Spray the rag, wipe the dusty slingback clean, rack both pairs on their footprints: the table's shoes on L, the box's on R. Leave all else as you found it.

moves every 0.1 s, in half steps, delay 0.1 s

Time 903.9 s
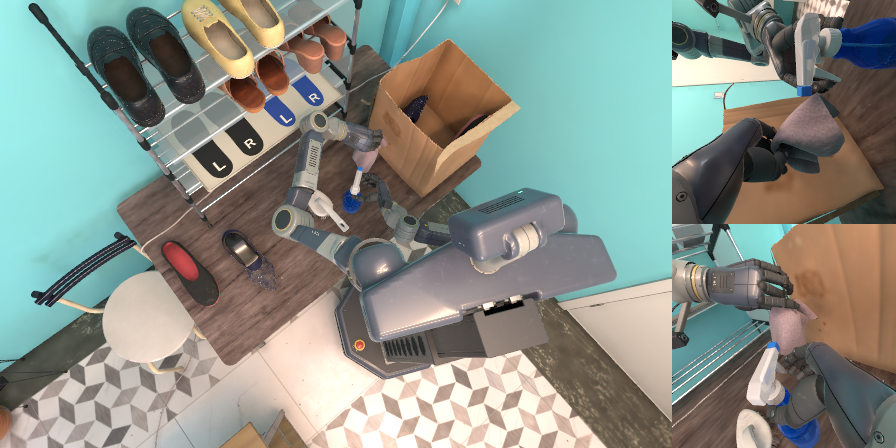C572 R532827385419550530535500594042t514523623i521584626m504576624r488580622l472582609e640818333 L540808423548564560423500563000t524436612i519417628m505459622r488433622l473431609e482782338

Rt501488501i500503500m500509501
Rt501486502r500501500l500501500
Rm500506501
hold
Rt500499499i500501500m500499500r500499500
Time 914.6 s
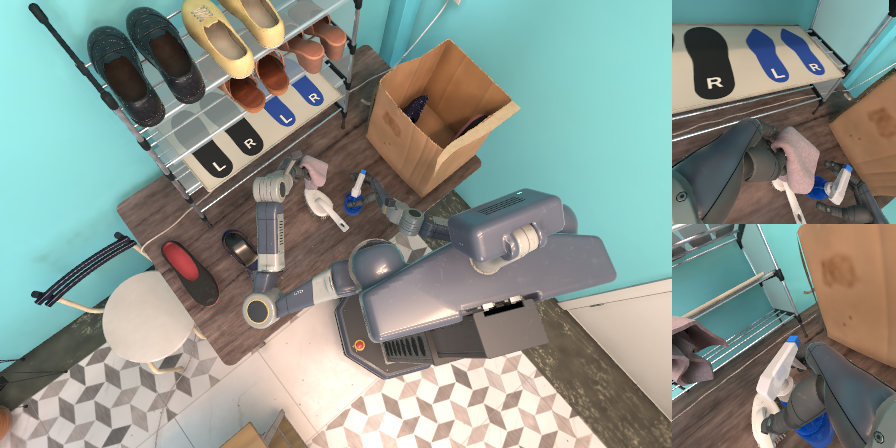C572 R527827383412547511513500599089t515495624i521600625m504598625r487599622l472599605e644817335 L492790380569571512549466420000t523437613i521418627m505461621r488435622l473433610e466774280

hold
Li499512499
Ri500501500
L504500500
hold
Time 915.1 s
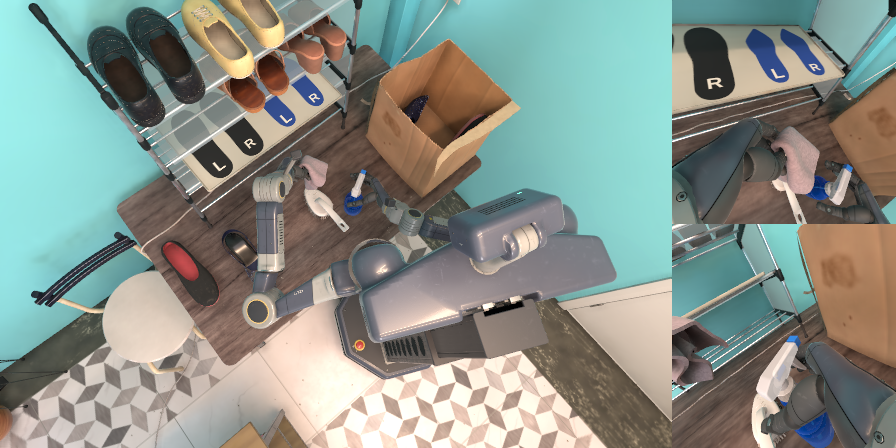C572 R527827383412547511513500599089t515495624i521601625m504598625r487599622l472599605e644817335 L492790381569572512549466420000t523436613i521418627m505461620r488435622l473433610e466774280

hold
hold
hold
hold
hold
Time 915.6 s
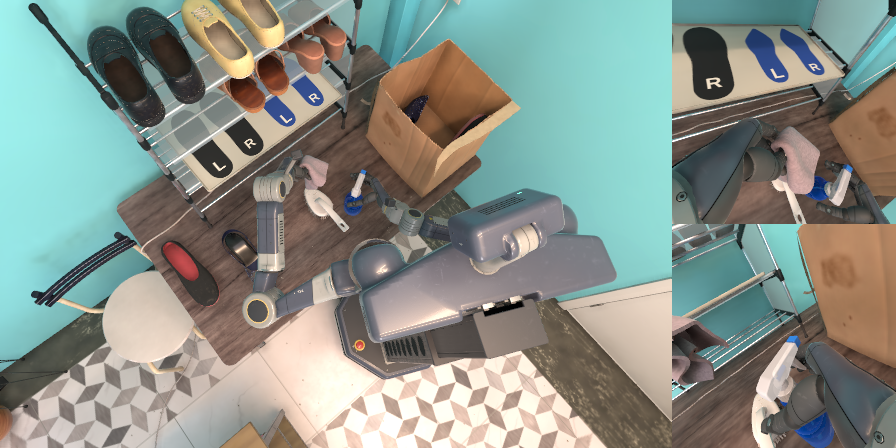C572 R527827383412547511513500599089t515495624i521601625m504598625r487599622l472599605e644817335 L492790381569572512549466420000t523436613i521418627m505461620r488435622l473433610e466774280

Ri500499500
hold
R505500498t500494499i500506499m500506500r500506500l500504498
R510504499i501507498
R515508497i501506498
R523512496
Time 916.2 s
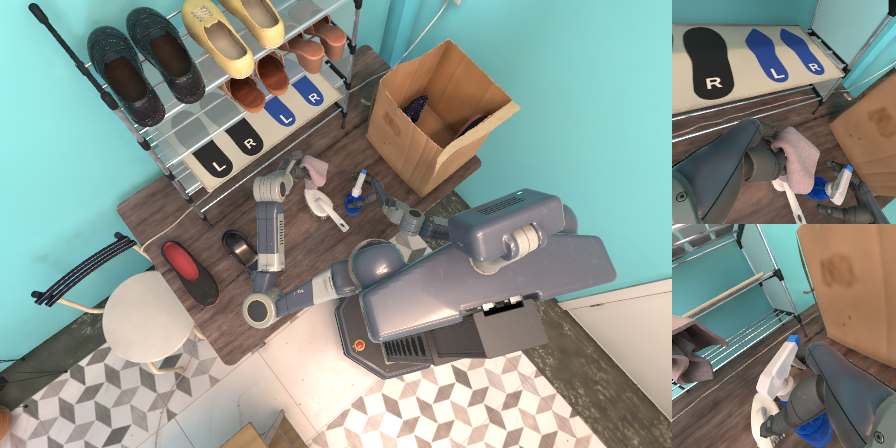C572 R529828383412547511513500599096t515490624i522607624m504604625r487605622l472603603e647816337 L492790381569572512549466420000t523436613i521418627m505461620r488435622l473433610e466774280

R532510495i500498501
R542506489
R553500483i499497501
R559496480
R557482479t500498500i500501500m500502500r500502499l500502499
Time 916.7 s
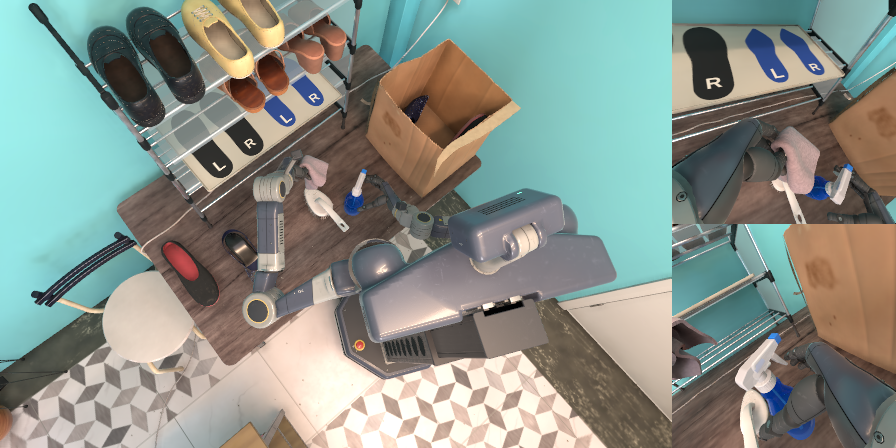C572 R540829380412547511513500599096t515489623i521604625m504604625r487605622l472603603e660810347 L492790381569572512549466420000t523436613i521418627m505461620r488435622l473433610e466774280

R544456483502500496500
R523430487504500493500
R503408495505500491500
R491398500504500489500
R489400499504500489500
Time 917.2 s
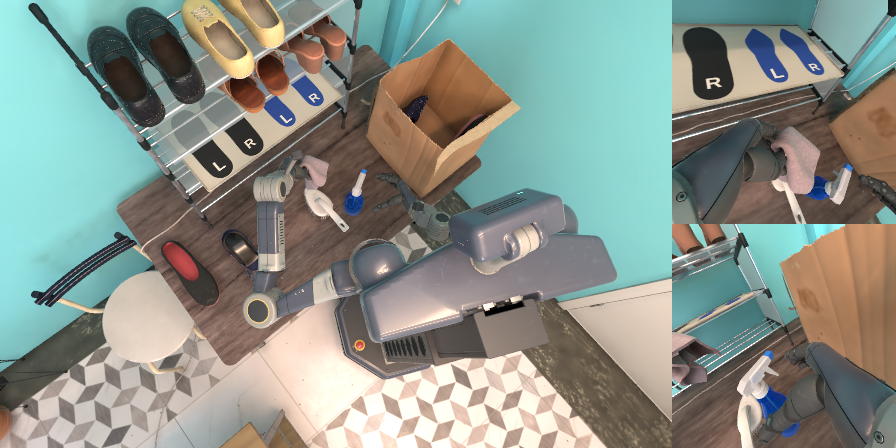C572 R546810378416552513513496599096t515488623i521606624m504606625r487607621l472604602e660809349 L492790381569572512549466420000t523436613i521418627m505461620r488435622l473433610e466775280

R489412499506502489500
R491438500507502488500e423532458
R493462501507502488500e441512495
R492470502506502489500e456496540
R492474502506502489500e461488554
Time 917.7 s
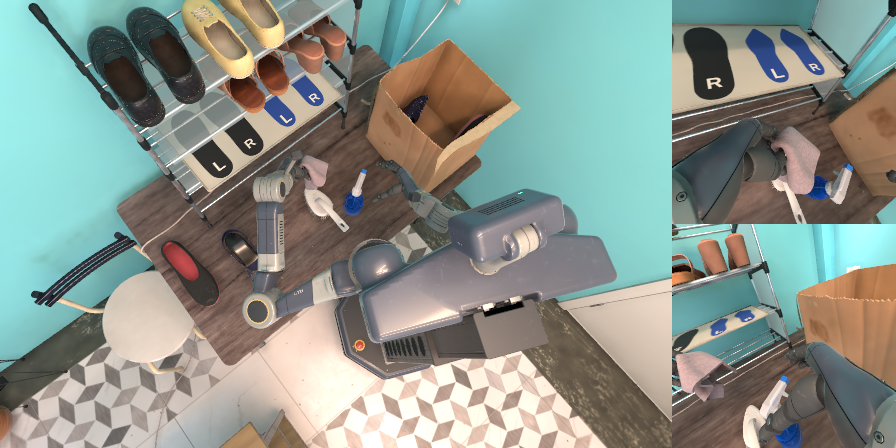C572 R544794378423561517514490599096t515488623i521606624m504606625r487607621l472604602e641815345 L492790381569572512549466420000t523436613i521418627m505461620r488435622l473433610e466774280

R491480500505502491500e466488545
R494488499503500495500e478492524
Re492498507
hold
hold
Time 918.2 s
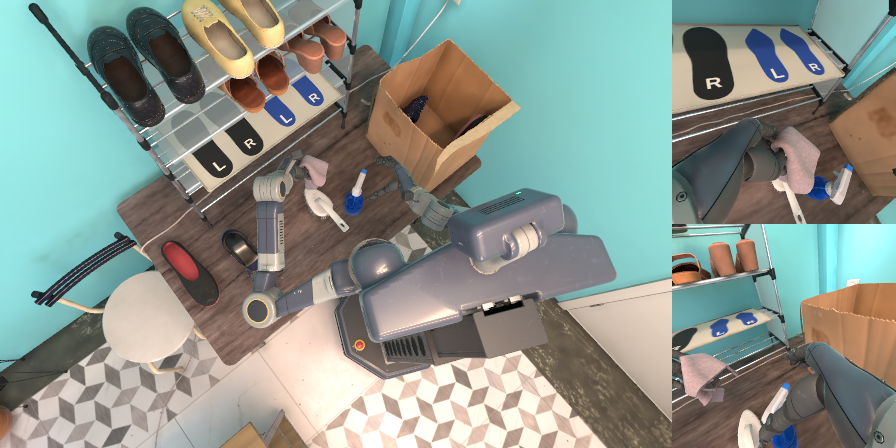C572 R542792378426565519513487598096t515488623i521606624m504606625r487607621l472604602e636813351 L492790381569572512549466420000t523436613i521418627m505461620r488435622l473433610e466774280

hold
L503498499
hold
hold
B499503503
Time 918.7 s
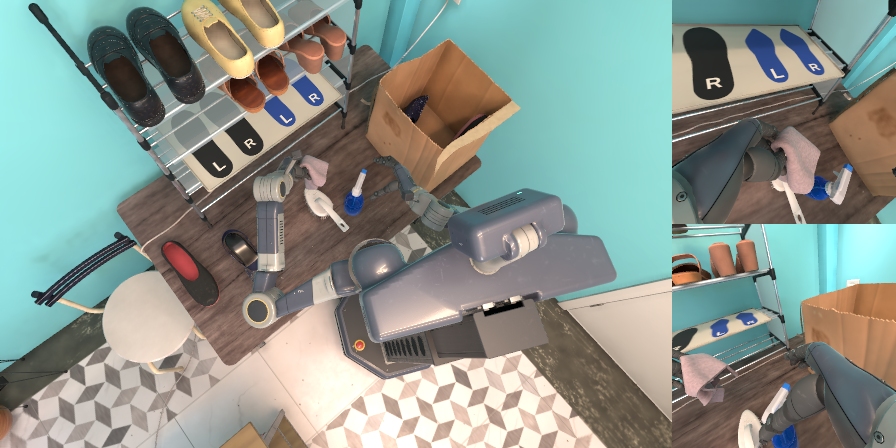C572 R542792378426564519513487598096t515488623i521606624m504606625r487607621l472604602e636813351 L492790381569572512549466420000t523436613i521418627m505461620r488435622l473433610e466774280

B497511511
B495521521
B493531530
B490539539
B488546546
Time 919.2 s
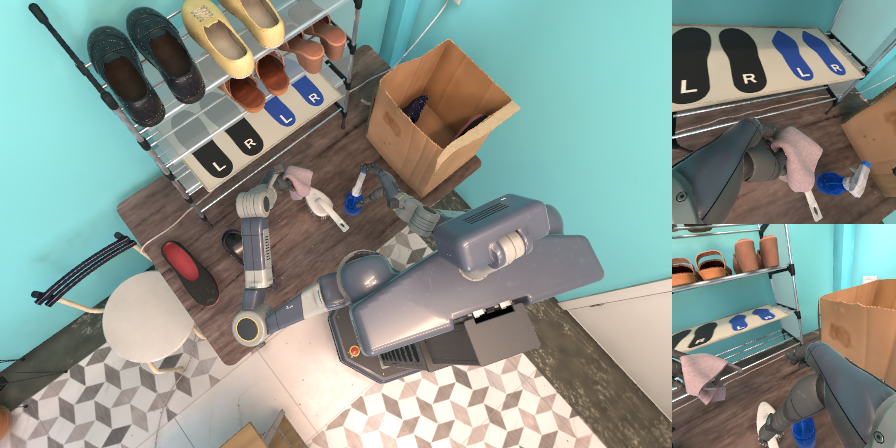C572 R523792367424564512504487599096t515488623i521606624m504606625r487607621l472604602e618813348 L473790365567572518556466424000t523436613i521418627m505461620r488435622l473433610e455774262

Lt498487491 B486551551
B485555555
B484557558
B484558559
Li499512499 B484557557
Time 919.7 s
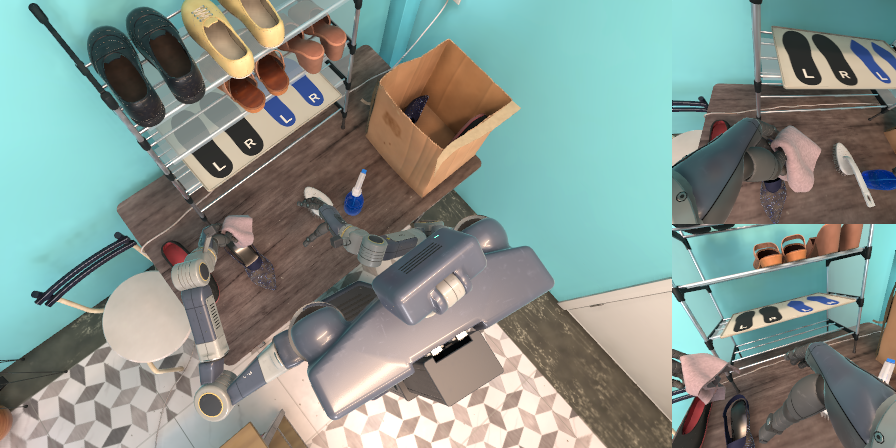C572 R476792330424564494481487597096t515488623i521606624m504606625r487607621l472604602e578813337 L428790316561571533572466440000t523435613i521418627m505461620r488435622l473433610e438774217

B485554554
B486549550
B488543544
B491535536
B494527527
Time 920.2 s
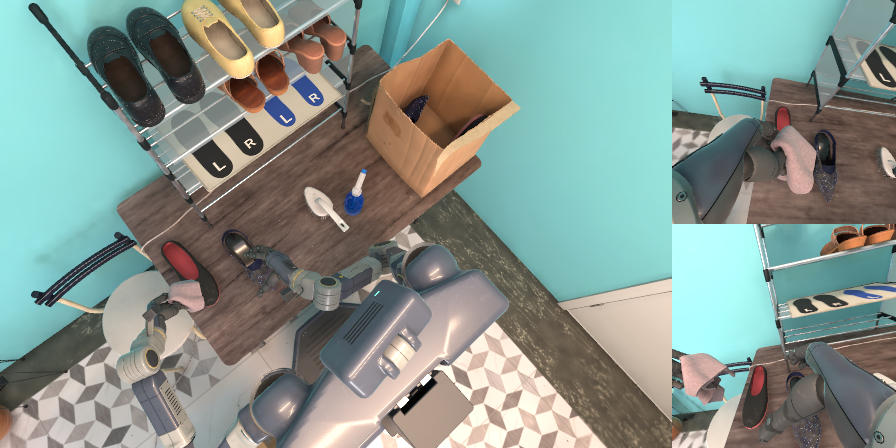C572 R450791297426564481465487593096t515488623i521606624m504606625r487607621l472604602e548813320 L405790275555571544581466453000t523435613i521417627m505461620r488435622l473433610e431774177

B496518517
B498508508
hold
hold
hold
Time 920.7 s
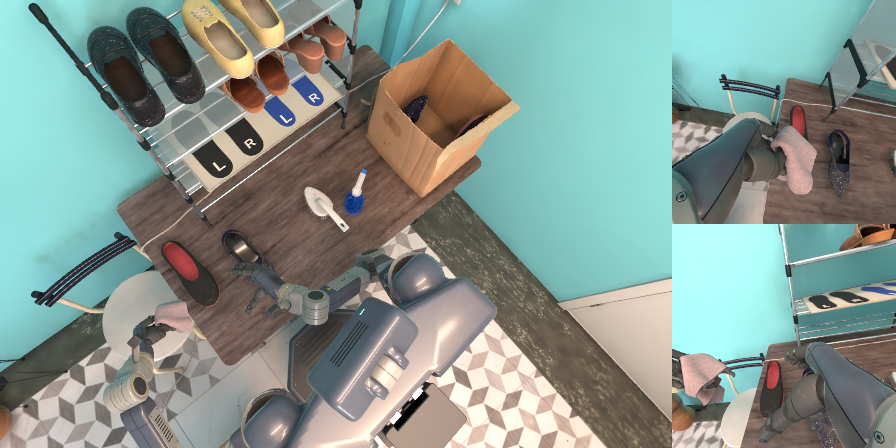C572 R447792294426564479463487592096t515488623i521606624m504606625r487607621l472604602e543813316 L403790271554572544582466455000t523435613i522417627m505461620r488435622l473433610e430774170

hold
hold
hold
hold
hold
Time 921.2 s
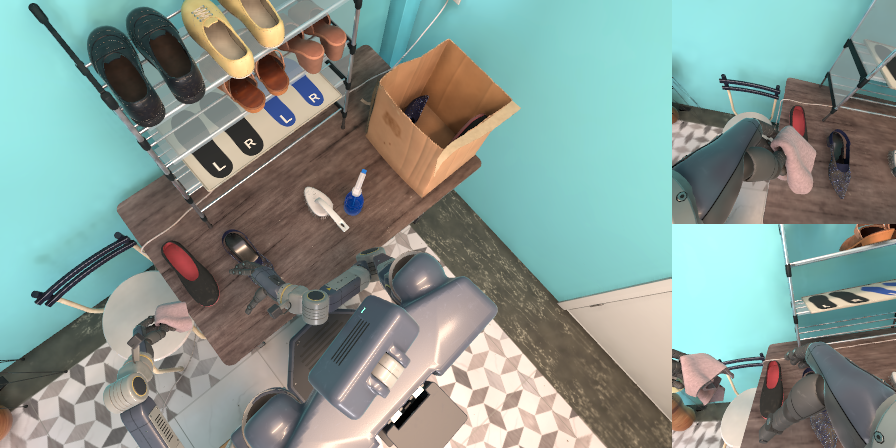C572 R447792293426564479463487592096t515488623i521606624m504606625r487607621l472604602e542813317 L402790270554571545582466455000t523435613i522417627m505461620r488435622l473433610e430774170

hold
hold
R492520514495508497500
R482542529489518494500
R478558540484528491500
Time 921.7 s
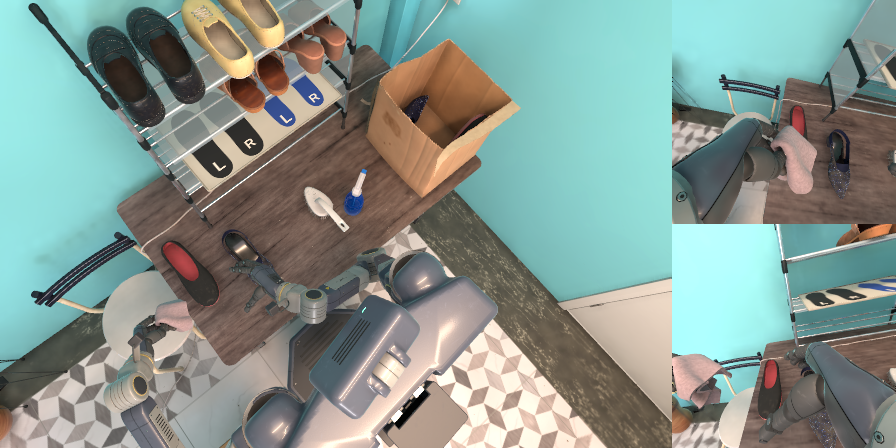C572 R444798298427566482471493595096t515488623i521606624m504606625r487607621l472604602e543813316 L402790270554572545582466455000t523435613i522417627m505461620r488435622l473433610e430774170

R479568548483534489500
R488568543487540486500e471494503
R500564534488544484500e463490505 L503498499
R511562526489546483500e460490499
R518560521492546482500
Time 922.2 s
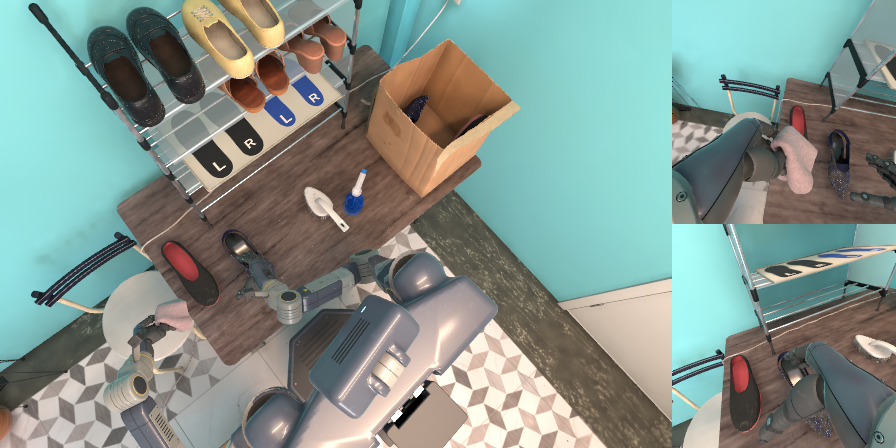C572 R442815308433574500507506600096t515488623i521606624m504606625r487607621l472604602e535812315 L402790270554572544582466455000t523435613i522417627m505461620r488435622l473433610e430774170

R522556519494548481500
R524552518495548479500
R523544512496540482500
R520536509496532486500
R519530508495528488500e483500477
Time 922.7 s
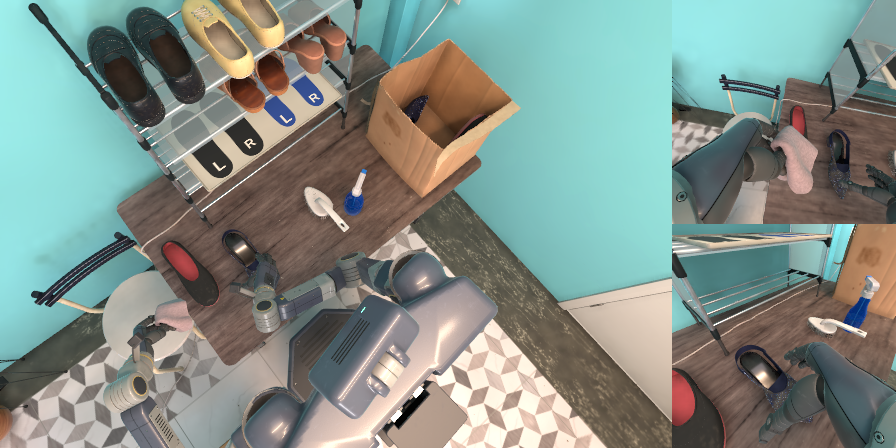C572 R448830313450584521547506588096t515488623i521606624m504606625r487607621l472604602e526810311 L402790270554572545582466455000t523435613i522417627m505461620r488435622l473433610e430774170

R515528510497528489500e490510447
R517532511498528487500e495514426
R520536509496528486500e492508427
R516530509497526489500e490500444
R512522507499520493500e489496462
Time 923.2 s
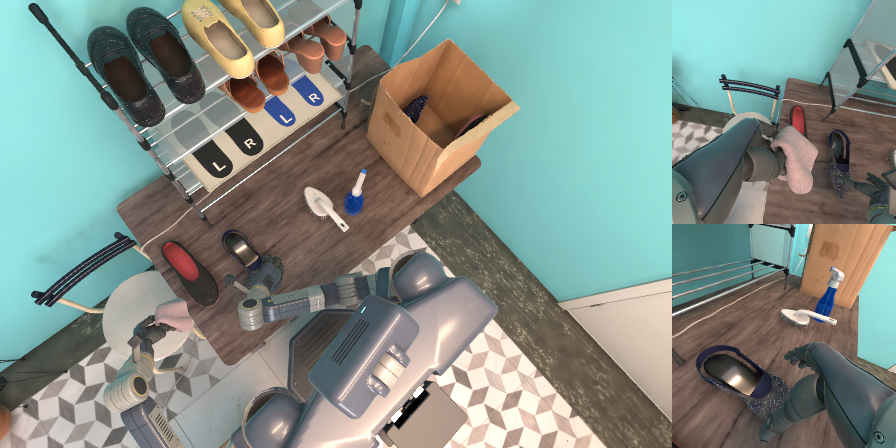C572 R453839316469590530570501571096t515488623i521606624m504606625r487607621l472604602e524812295 L402790270554572545582466455000t523435613i522417627m505461620r488435622l473433610e430774170

R509512505500512496500e493498480
Re497500494
hold
hold
R497512505
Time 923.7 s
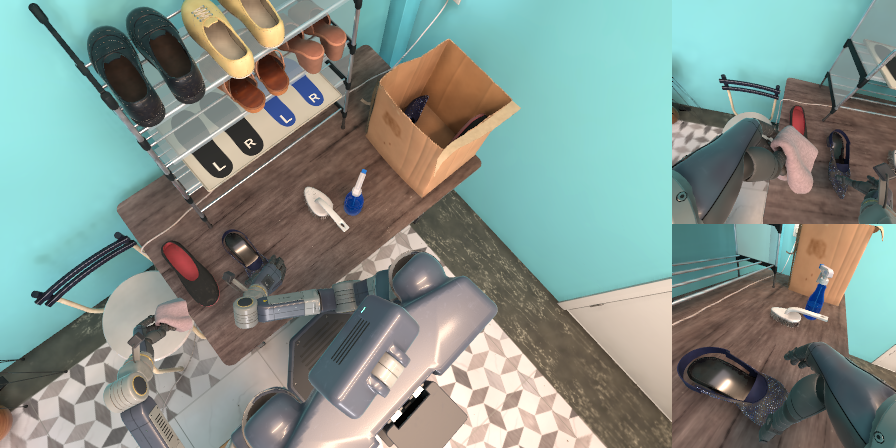C572 R453841317471590531573500569096t515488623i521606624m504606625r487607621l472604602e523812292 L402790270554572545582466455000t523435613i522417627m505461620r488435622l473433610e430774170

R492528511
R488540514499498502500
R484544516
R487542516
R491536513
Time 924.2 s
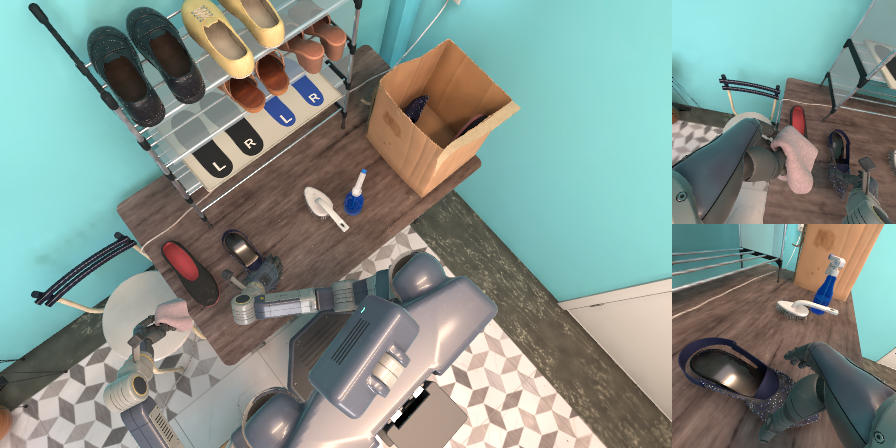C572 R449852321470590531572500569096t515488623i521606624m504606625r487607621l472604602e522811293 L402790270554572545582466455000t523435613i522417627m505461620r488435622l473433610e430774170

R492528510
R493522508
R497516505
R498508504
R502502501
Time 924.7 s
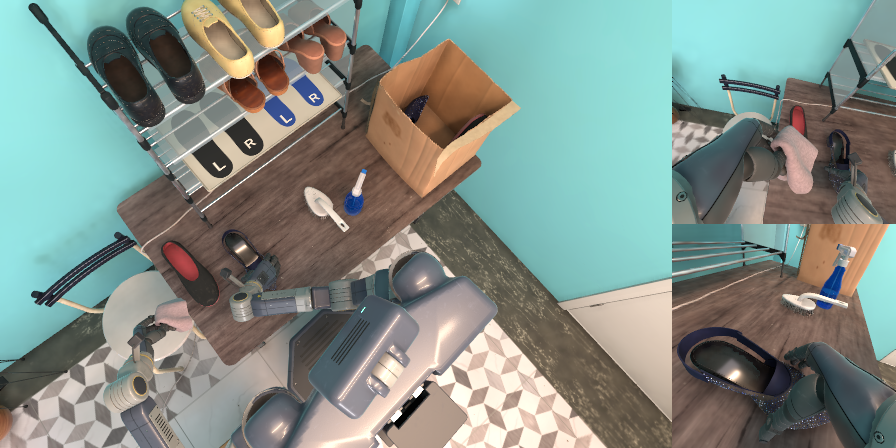C572 R447857322470590531572500569096t515488623i521606624m504606625r487607621l472604602e520810293 L402790270554572545582466455000t523435613i522417627m505461620r488435622l473433610e430774170

hold
Rt500508502i500496501m500496500r500495500l500497502
Rt500516502i500489501m500488500r500487500l500491505
Ri500486501r500487500
Ri500489500m500489500r500487500l500491504
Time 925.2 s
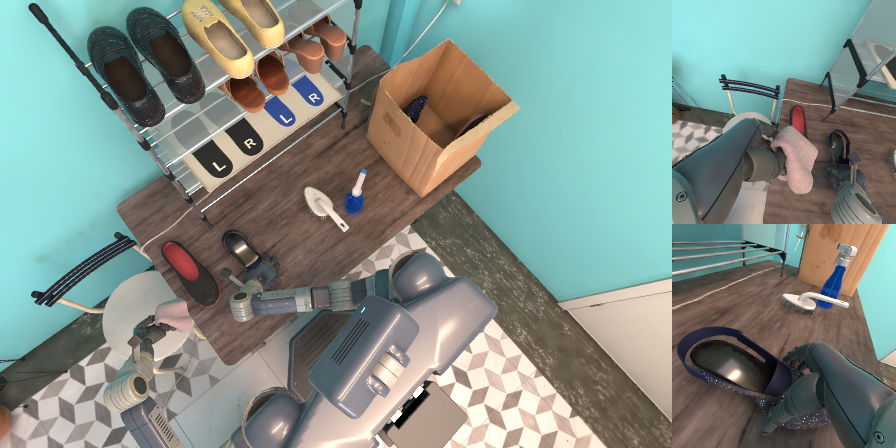C572 R447857322470590530572500569080t515500626i521595626m504596625r487595621l472597606e520810293 L402790270554572545582466455000t523435613i522417627m505461620r488435622l473433610e430774170

Rt500497499i500501500m500501500r500499500l500496502
Rt499511502i500494501m500498500r501497501
Rt500533501i499484501m500493500r501497501
R502498501t502547497i499476500m500488499r501493500
Rt502544496m500488499r500493500
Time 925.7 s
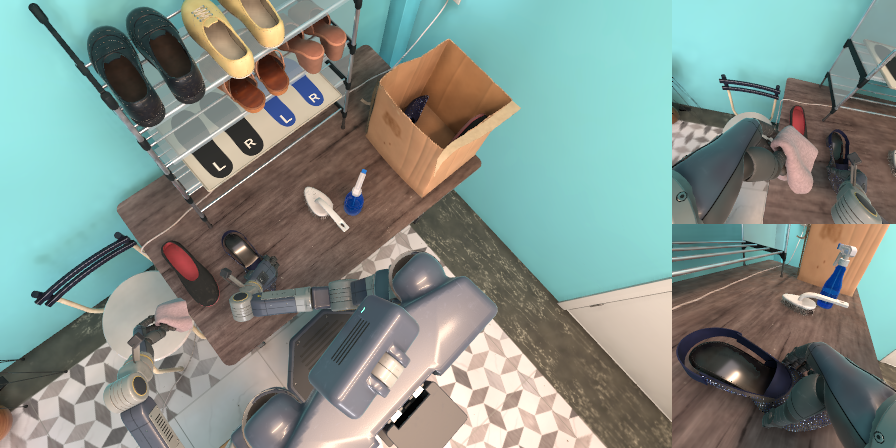C572 R447857322470590530572501570075t516503627i521591626m504594625r487593622l472592608e520810293 L402790270554572545582466455000t523435613i522417627m505461620r488435622l473433610e430774170

Rt502544495i499475499m500487499l500499500
Rt501544494r500492500
Rr501492500
hold
R503498499 L505500503
R504484500 L518508517499496497500
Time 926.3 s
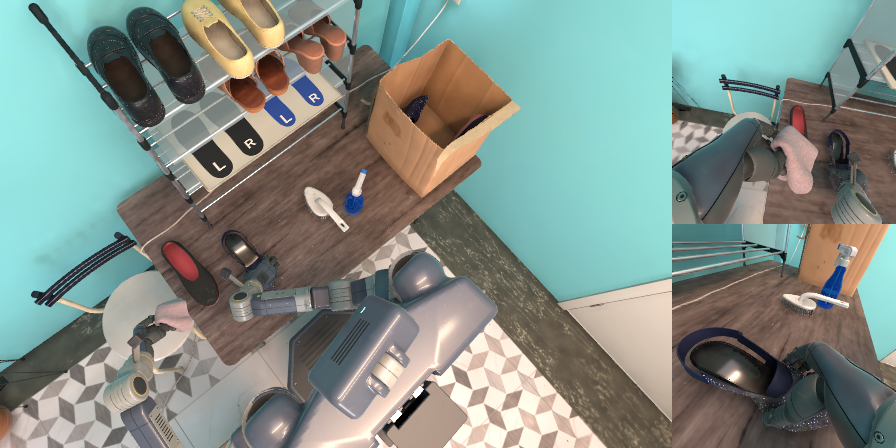C572 R447857322470590531572500569074t516503626i521591626m504593625r487593621l473588610e520810293 L402790271554572545582466455000t523435613i522417627m505461620r488435622l473433610e430774170

R504470502500498500500 L534520537497490494500
R508470514500488500500 L548530554496486491500
R513476526500478500500 L558534566496484491500e478512536
R518486533500472500500 L562536570495482488500e473512545
R520492538502468501500 L562538570495482488500e473516554
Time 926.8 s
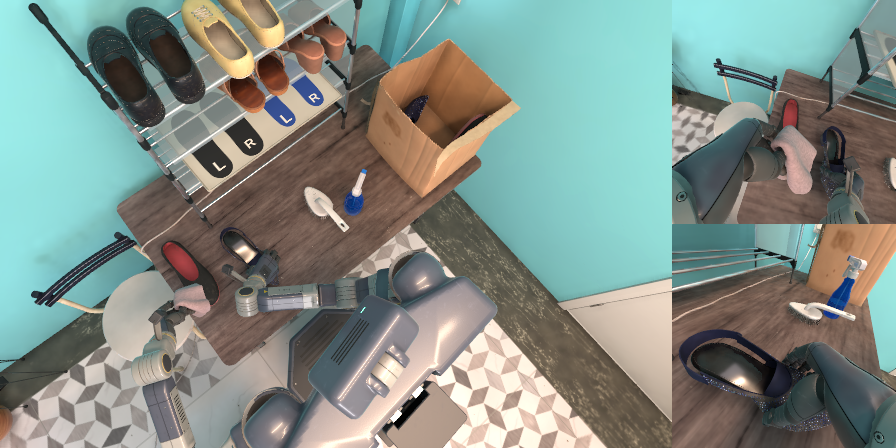C572 R449851327467591525561500579074t516503626i521591626m503593625r487593621l473588610e527813295 L415799286554568549584457467000t522435613i522417627m505461620r488435622l473433610e425778179

R521498541502466501500 L560538569495482488500e474520561
R521498541501466503500 L561538568497482489500e478522565
R520498538501464503500t499543495m501487499 L563538569497482489500
R520496538502464501500 L562536570495482488500
R521498541502466501500 L560538569495482488500
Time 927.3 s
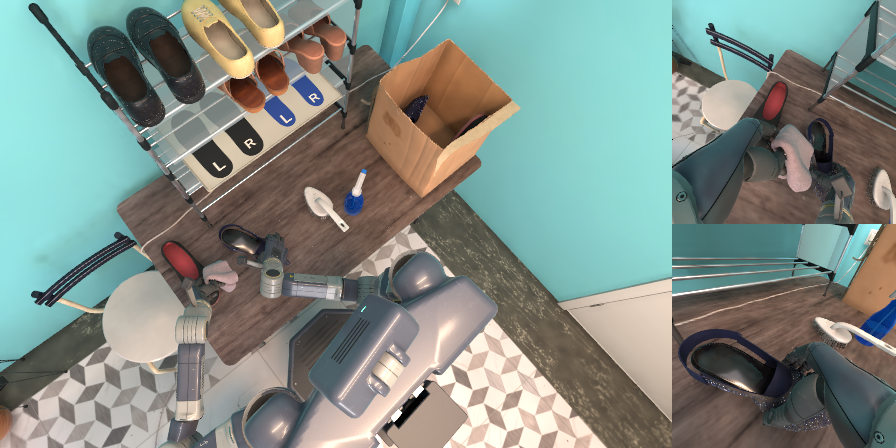C572 R454851339459591511527500596074t515503626i521591626m504594625r487593621l473588609e544818296 L433811308553564556582445484000t522435613i522418627m505461620r488435622l473433610e419785198

R521498541502466501500 L560540569495482488500e497524585
R522498539499466502500 L563538569495482488500e502520588
R521498541499466502500 L559538567494482490500e509520587
R519498540502466501500 L553544561496484491500e516522575
R520498538502466501500 L546550550498488492500e521522557
